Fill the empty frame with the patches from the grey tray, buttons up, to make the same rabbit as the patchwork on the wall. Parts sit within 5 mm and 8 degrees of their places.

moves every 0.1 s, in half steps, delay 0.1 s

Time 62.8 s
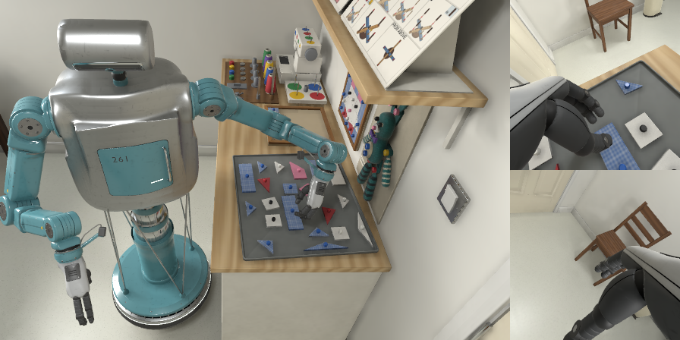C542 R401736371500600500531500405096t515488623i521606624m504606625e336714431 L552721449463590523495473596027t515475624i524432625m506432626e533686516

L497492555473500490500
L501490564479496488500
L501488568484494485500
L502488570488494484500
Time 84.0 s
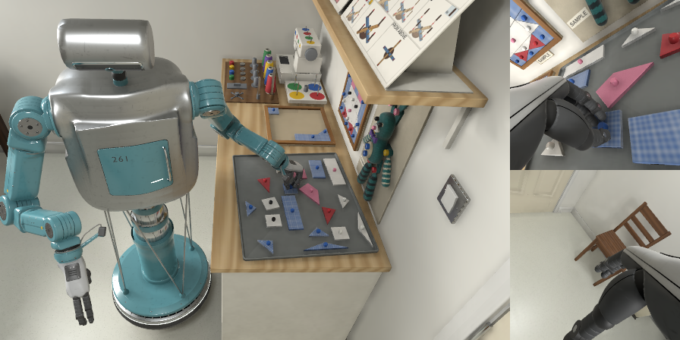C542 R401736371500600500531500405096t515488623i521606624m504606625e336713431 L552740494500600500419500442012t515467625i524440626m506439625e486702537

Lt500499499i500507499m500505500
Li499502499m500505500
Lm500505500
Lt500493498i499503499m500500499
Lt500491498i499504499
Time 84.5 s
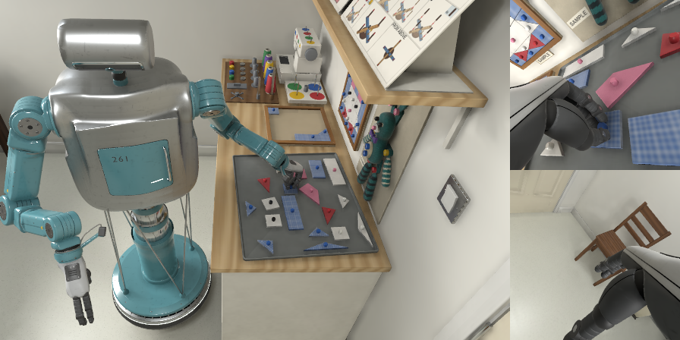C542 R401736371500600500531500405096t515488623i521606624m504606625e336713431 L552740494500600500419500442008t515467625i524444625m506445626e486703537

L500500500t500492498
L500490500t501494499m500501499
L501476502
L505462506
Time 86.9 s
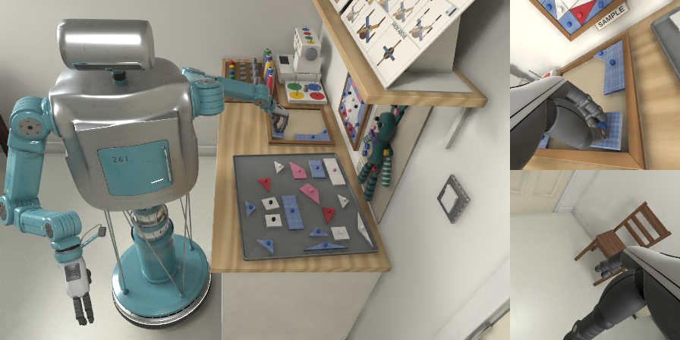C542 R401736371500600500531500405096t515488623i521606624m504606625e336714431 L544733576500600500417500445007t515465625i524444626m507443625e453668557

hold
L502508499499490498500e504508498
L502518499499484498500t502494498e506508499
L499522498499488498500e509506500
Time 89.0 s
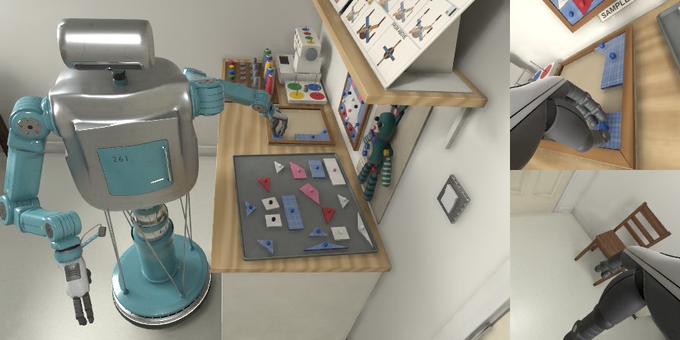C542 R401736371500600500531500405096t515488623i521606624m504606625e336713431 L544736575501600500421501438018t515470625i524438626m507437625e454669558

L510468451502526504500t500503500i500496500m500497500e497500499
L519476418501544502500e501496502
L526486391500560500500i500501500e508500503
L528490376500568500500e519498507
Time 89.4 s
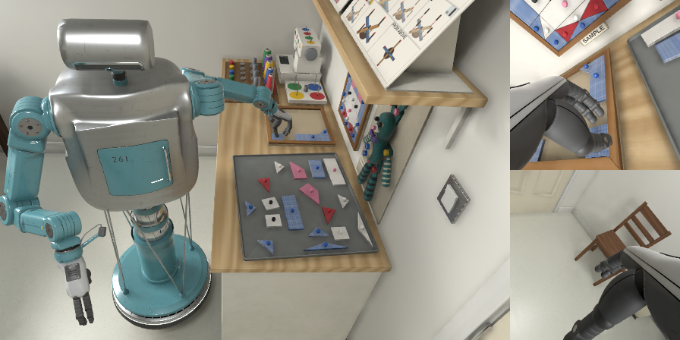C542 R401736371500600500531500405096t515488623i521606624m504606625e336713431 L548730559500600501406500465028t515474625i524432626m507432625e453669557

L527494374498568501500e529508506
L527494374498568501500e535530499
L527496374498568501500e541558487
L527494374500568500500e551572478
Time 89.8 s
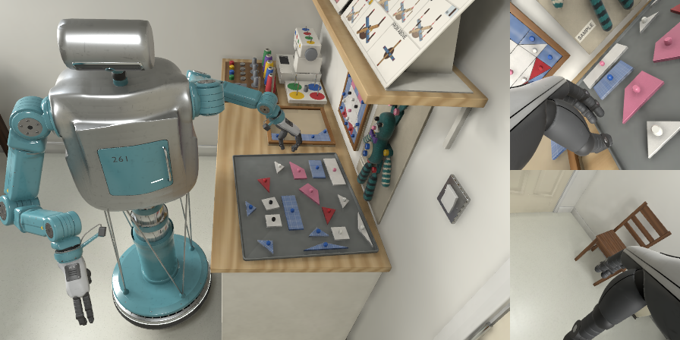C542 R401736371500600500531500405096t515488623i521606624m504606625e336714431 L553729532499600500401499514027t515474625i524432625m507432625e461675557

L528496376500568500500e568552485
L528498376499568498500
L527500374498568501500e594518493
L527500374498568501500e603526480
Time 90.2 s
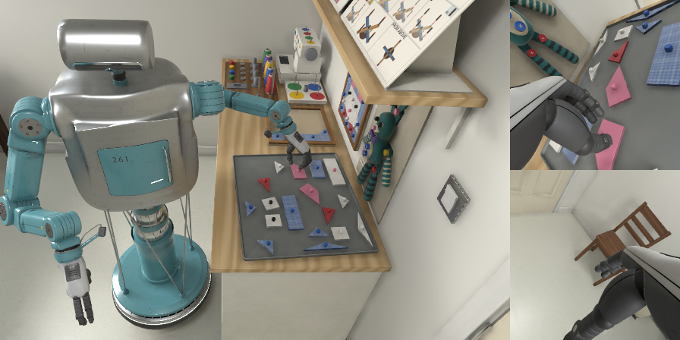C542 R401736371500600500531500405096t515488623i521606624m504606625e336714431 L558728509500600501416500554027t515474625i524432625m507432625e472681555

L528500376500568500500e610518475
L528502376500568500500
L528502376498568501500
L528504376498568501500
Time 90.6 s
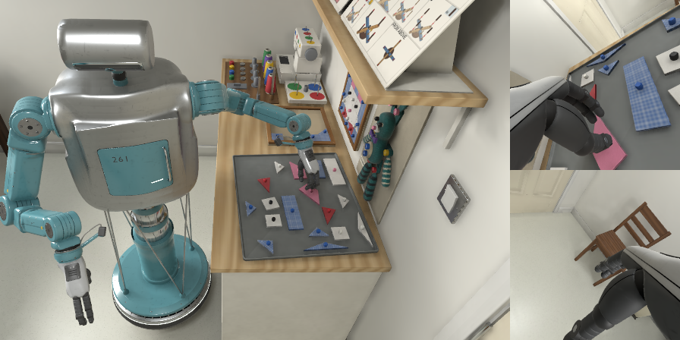C542 R401736371500600500531500405096t515488623i521606624m504606625e336714431 L565729479499600500458499591027t515474625i524432625m507432625e503684548

L527504374500566500500
L527504374499566498500
L526506377497566499500
L522506392497560499500
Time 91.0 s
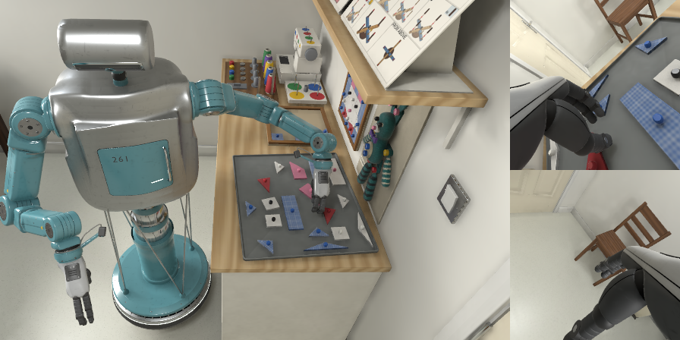C542 R401736371500600500531500405096t515488623i521606624m504606625e336714431 L569730456499600500500500600027t515474625i524432625m507432625e522682535

L521506408499550498500
L517506419500544500500
L517512428500538500500
L517516437499534498500
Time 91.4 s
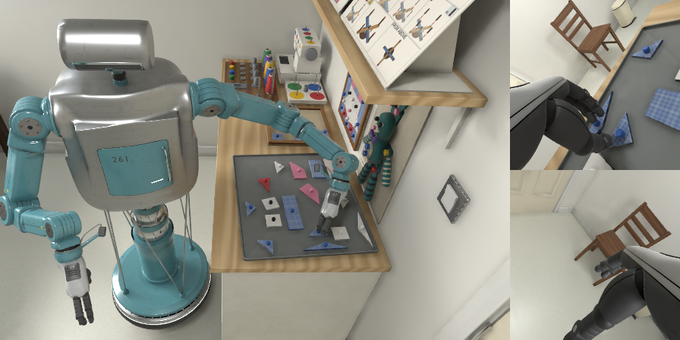C542 R401736371500600500531500405096t515488623i521606624m504606625e336714431 L574731437499600501536500593027t515474625i524432625m507432625e539676514

L511520448499528498500
L505518464500520500500
L502514481500510500500
L501508493
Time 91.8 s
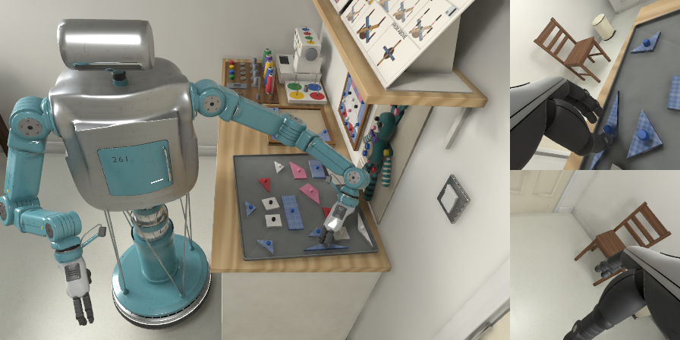C542 R401736371500600500531500405096t515488623i521606624m504606625e336714431 L576735428499600501552500586027t515474625i524432625m507432625e543678497

L501502497
hold
hold
L499514498t500497500i500502500m500502500
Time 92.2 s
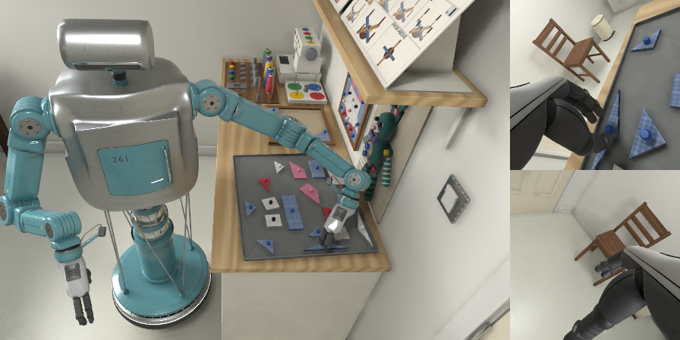C542 R401736371500600500531500405096t515488623i521606624m504606625e336714431 L576736427500600501552500585027t515474625i524432625m507432625e543678496

L497526499t500494500i500505500m500505500
L497526499i500505500
L499518498t500495500i500505500m500505500
Lt500495500i500505500m500505500
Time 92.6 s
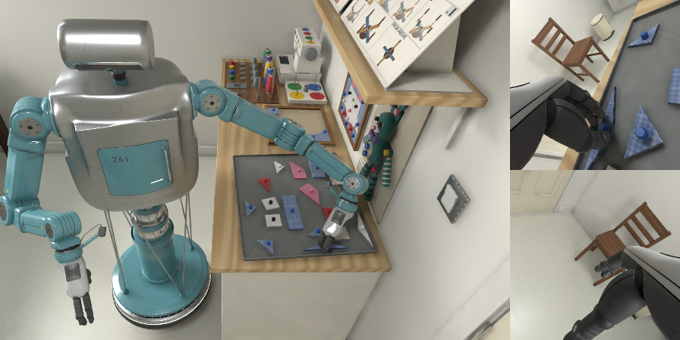C542 R401736371500600500531500405096t515488623i521606624m504606625e336714431 L576740427500600501552500585018t515469625i524437625m507437625e542680494

Lt500495500i500505500m500505500
Lt500500499i500506500m500505500
Lt500501500i500506500m500505500
Li500503500m500505500
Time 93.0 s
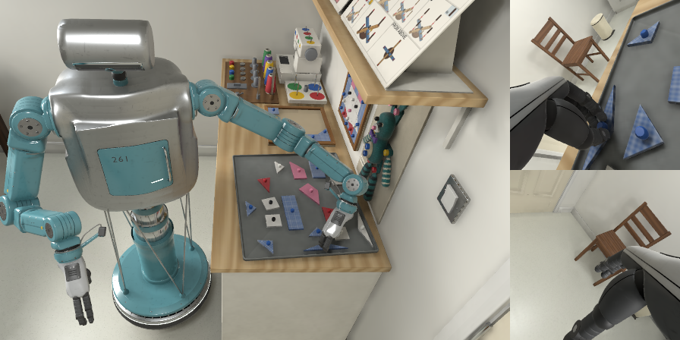C542 R401736371500600500531500405096t515488623i521606624m504606625e336714431 L576741427500600500552500585009t515467624i524442626m507442625e542681494

Li500500499m500505500
Lt501497499i499502499m500501499
Lt501493498i499504499m500501499
Lt501494498
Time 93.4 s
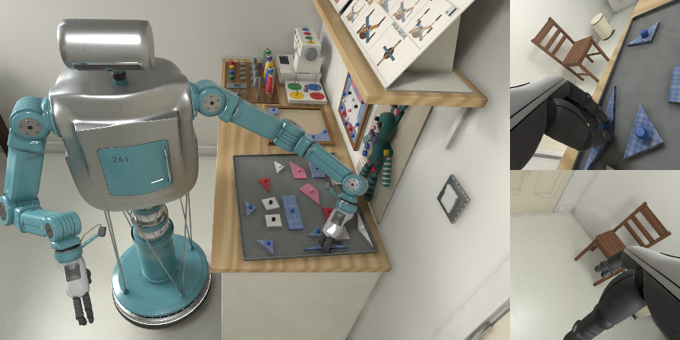C542 R401736371500600500531500405096t515488623i521606624m504606625e336714431 L576741427500600501552500585008t515468625i524444625m507445625e542681494

Lt500495499
hold
hold
L500490500
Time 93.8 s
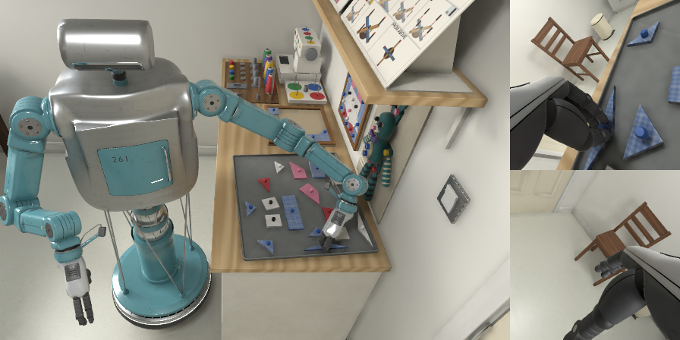C542 R401736371500600500531500405096t515488623i521606624m504606625e336714431 L576741427500600501552500585007t515467625i524445626m507445625e542681494

L501476502
L501462506498496501500
L498456514498490501500
L492466530500478500500e498484565
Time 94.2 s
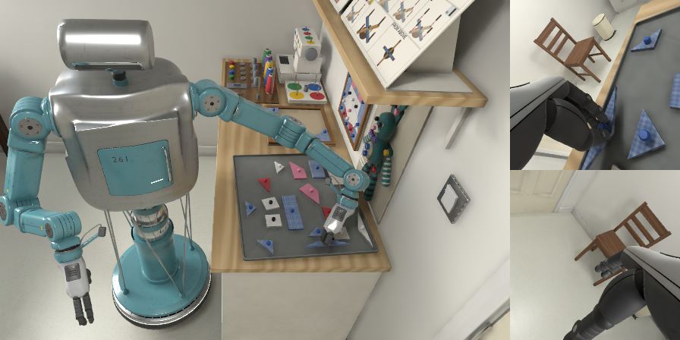C542 R401736371500600500531500405096t515488623i521606624m504606625e336714431 L575734428500600500549500587007t515467625i524445626m507445625e543677499

L489482547500464500500e483496586
L485492562500452500500t501495499m499502499e461518596
L484496574500444500500t501494499e443530600
L484496583500438500500e430534600
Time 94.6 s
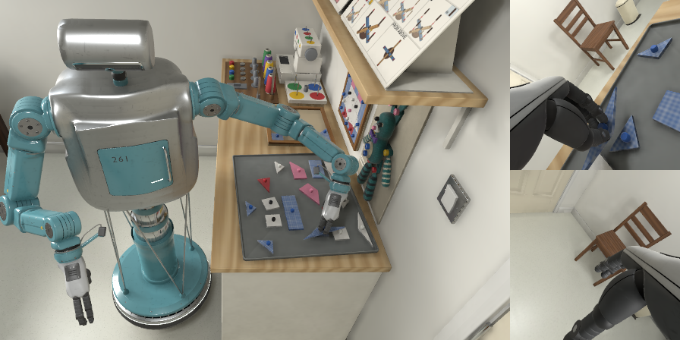C542 R401736371500600500531500405096t515488623i521606624m504606625e336713431 L573731438500600500524500597007t515467625i524445626m506445625e539678513

L485496589501434502500t501494498e421528595
L485496589501432502500
L483496590500432500500
L483498590500432500500
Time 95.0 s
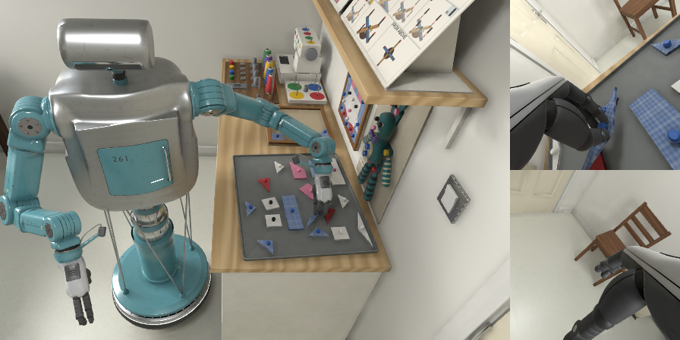C542 R401736371500600500531500405096t515488623i521606624m504606625e336713431 L570730457500600500477500597007t515466624i524445626m506445625e523684533

L483498590500430500500
L482498588501430502500
L480500589501432502500
L482500588501432502500
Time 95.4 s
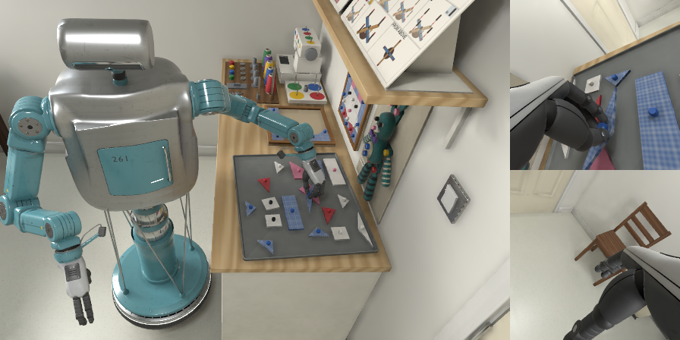C542 R401736371500600500531500405096t515488623i521606624m504606625e336713431 L566730476500600500432500574007t515466624i524445626m506445625e503689544

L482500588500432500500
L482500588502432499500
L482500588503432501500e431516499
L482500588501432502500e440512495
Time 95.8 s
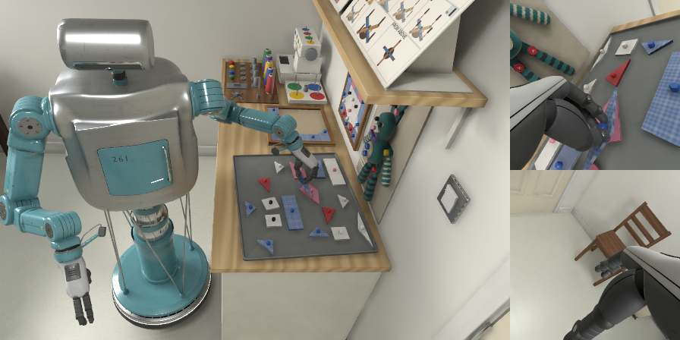C542 R401736371500600500531500405096t515488623i521606624m504606625e336713431 L561729497500600500404500526007t515466624i524445626m506445625e481694546

L483500590500432500500e446516488
L482500588500432500500e452520483
L482500588500432500500
L482502588501432502500t500495499i499504499
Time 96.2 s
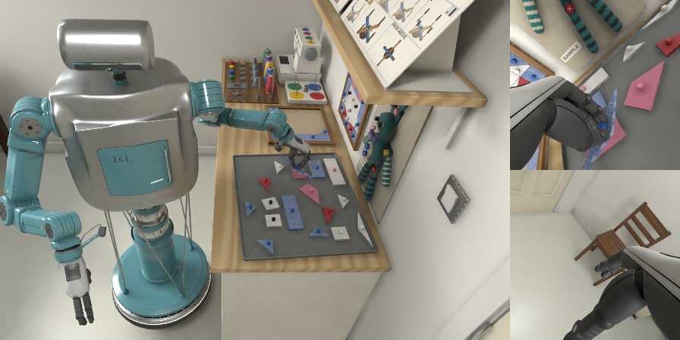C542 R401736371500600500531500405096t515488623i521606624m504606625e336714431 L558729513500600499401500483007t515466624i524445626m506445625e472697544

L482502588503432501500
L484502587503432501500
L482502588501432502500
L483500590500432500500
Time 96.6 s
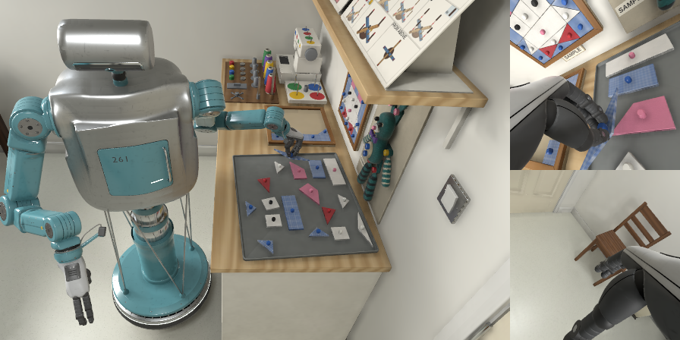C542 R401736371500600500531500405096t515488623i521606624m504606625e336714431 L554729535500600500426500433007t514467624i524445626m506445625e468701539

L485502589500432500500
L484502587503432501500e524506495
L484502587503432501500
L483500590501432502500
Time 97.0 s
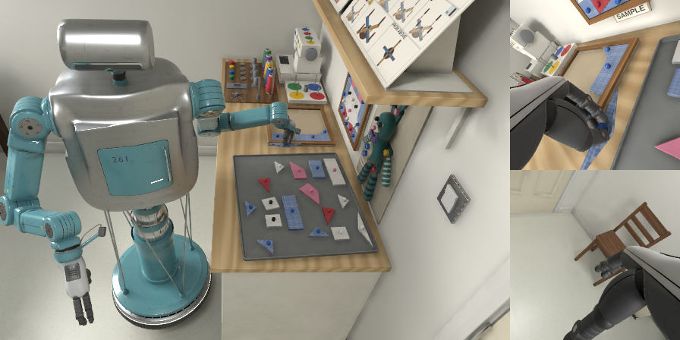C542 R401736371500600500531500405096t515488623i521606624m504606625e336714431 L550730551500600500462500408007t514467624i524445626m506445625e470703537

L485500589500432500500
L485500589502432499500
L484502587501432502500
L482502588501432502500
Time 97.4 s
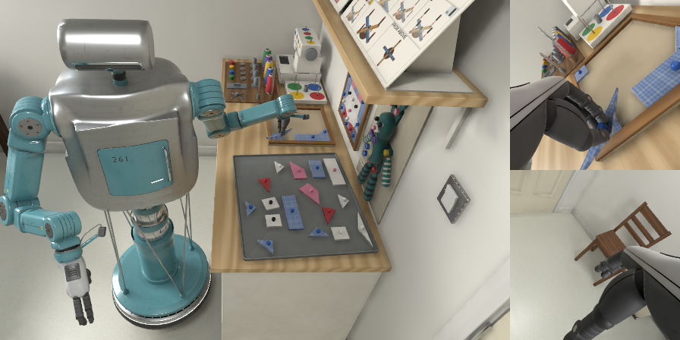C542 R401736371500600500531500405096t515488623i521606624m504606625e336714431 L546730573500600500517500401007t514467624i524445626m506445625e481703537

L483502590501432502500
L485502589502432499500
L485502589502434499500
L485504580503440501500
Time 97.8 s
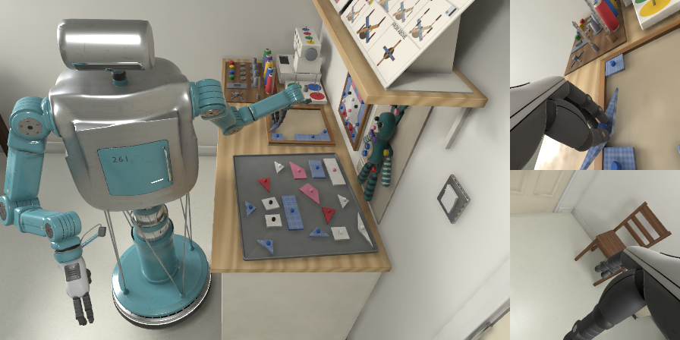C542 R401736371500600500531500405096t515488623i521606624m504606625e336714431 L543730589500600499558499418007t514467624i524445626m506445625e491700539

L490504567501450502500
L495510545500468500500
L498516523502484499500
L498516510502492499500
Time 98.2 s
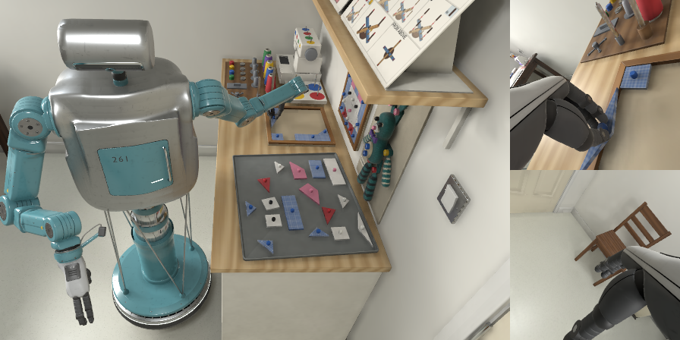C542 R401736371500600500531500405096t515488623i521606624m504606625e336714431 L540732601500600499580500440007t514467624i524445626m506445625e502691543

hold
hold
hold
hold
L500506500503496501500
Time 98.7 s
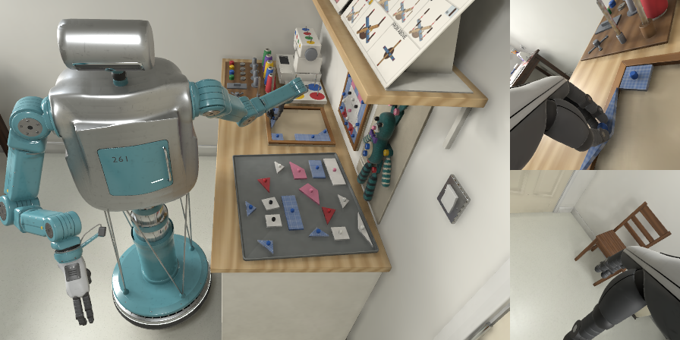C542 R401736371500600500531500405096t515488623i521606624m504606625e336714431 L540734602500600500582500442007t514467624i524445626m506445625e503691542

L499512503503492501500
L501520502
L500522500
L497518499500498500500
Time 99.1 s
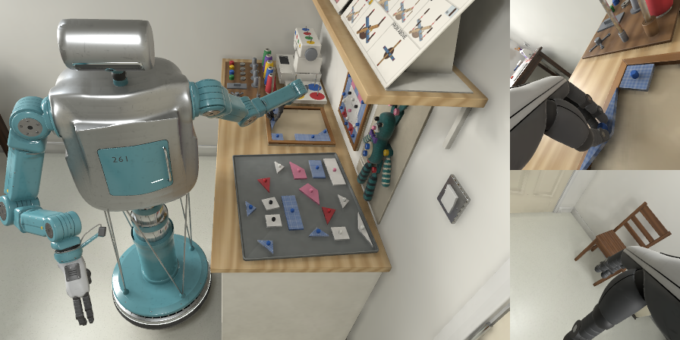C542 R401736371500600500531500405096t515488623i521606624m504606625e336714431 L540736602500600501584501445007t514467624i524445626m506445625e504690542

L496512500
L496506502
L498504501
hold
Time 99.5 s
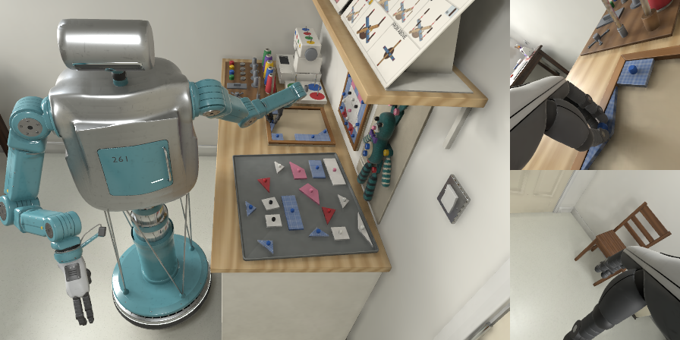C542 R401736371500600500531500405096t515488623i521606624m504606625e336714431 L540739602500600501584501446007t514467624i524445626m506445625e504691541

L500502500
hold
hold
L500500500t500497499i500502499m500501500
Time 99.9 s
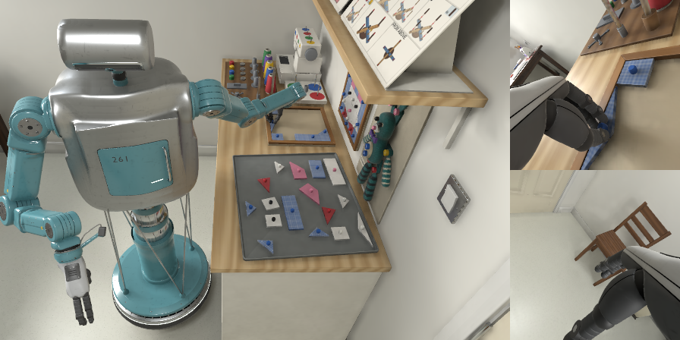C542 R401736371500600500531500405096t515488623i521606624m504606625e336714431 L540739602500600501584501446007t514467624i524445626m506446625e505691541

Lt500499500i500499500m500500501
Lt500501500m500499500
Lt500502500i500498500m500498500
Lt500502500i500498500m500497500
L500496500t500503500i500497500m500496500
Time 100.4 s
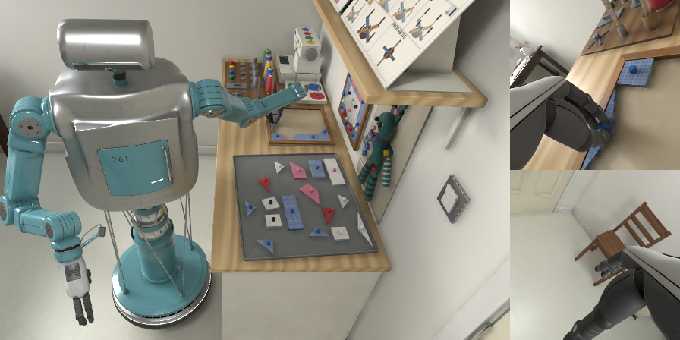C542 R401736371500600500531500405096t515488623i521606624m504606625e336714431 L540739602500600501584501446009t514469625i524444626m506445625e505691541

L500480500t501507500i499489500m500487501
L501462497500502500500i500489500m500488500
L506460480500512500500t501503500m500492500
L515470457497522499500e482528484
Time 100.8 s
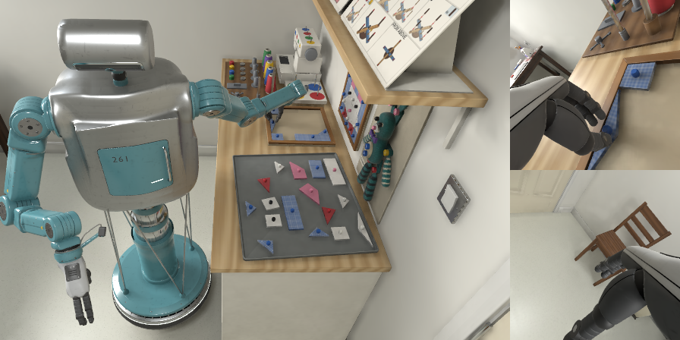C542 R401736371500600500531500405096t515488623i521606624m504606625e336714431 L540734602500600501583501445027t515475625i524434626m506433625e503692542

L522484439497530499500e499552447
L524490429498534501500i500500499e512562423
L523494423501536502500e509558421
L528494409500544500500e503554417
